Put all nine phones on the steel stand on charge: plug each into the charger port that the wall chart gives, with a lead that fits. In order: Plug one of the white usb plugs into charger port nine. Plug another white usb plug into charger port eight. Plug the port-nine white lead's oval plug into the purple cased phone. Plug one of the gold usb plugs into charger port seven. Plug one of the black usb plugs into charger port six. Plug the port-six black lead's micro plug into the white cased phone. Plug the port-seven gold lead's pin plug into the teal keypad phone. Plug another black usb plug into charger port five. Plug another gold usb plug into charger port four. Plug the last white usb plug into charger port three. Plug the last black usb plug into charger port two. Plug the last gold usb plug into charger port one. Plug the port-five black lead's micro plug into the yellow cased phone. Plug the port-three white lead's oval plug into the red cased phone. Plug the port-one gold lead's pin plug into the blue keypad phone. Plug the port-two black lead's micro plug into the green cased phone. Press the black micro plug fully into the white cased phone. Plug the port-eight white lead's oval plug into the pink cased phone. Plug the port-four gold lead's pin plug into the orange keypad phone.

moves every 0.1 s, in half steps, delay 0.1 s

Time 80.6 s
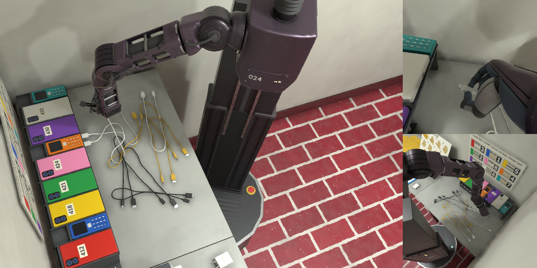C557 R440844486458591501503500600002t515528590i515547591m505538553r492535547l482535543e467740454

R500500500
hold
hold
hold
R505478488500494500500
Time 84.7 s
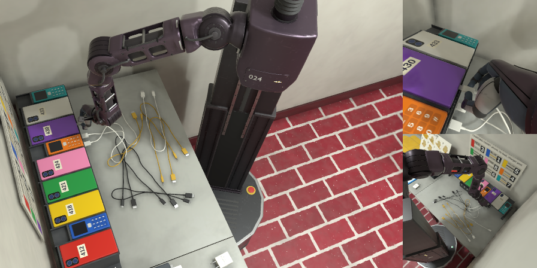C557 R435838464461590481468506595002t513528589i515548591m505538553r492536547l482535543e463733452

R494498496500504500500t504519490i504482487
R492498494500504500500i504481487
R490498491
R490500491500504502500
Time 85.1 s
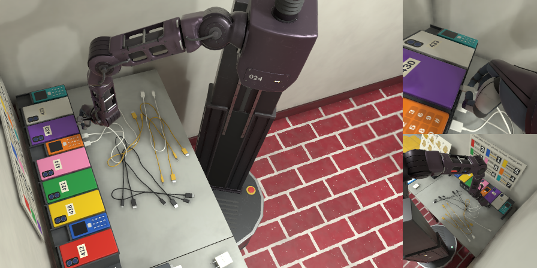C557 R434838463461590482470506595001t513529589i515548592m505538553r492536547l482535543e463733452

R490500491i505481486
R490498491
hold
R494498494
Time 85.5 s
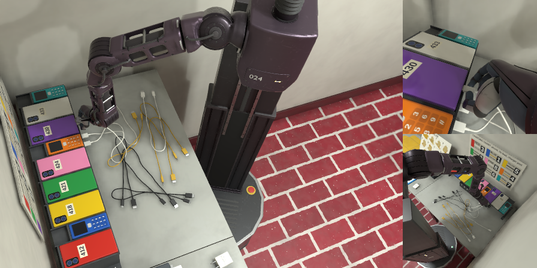C557 R433838463460590483472506596001t512530589i515548592m505538553r492536547l482535543e463733451

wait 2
R500500496t503509496i502489494
R504500498t499500500i500499500
R504498498t499498500i499502500
R502498498t499496500i498504500
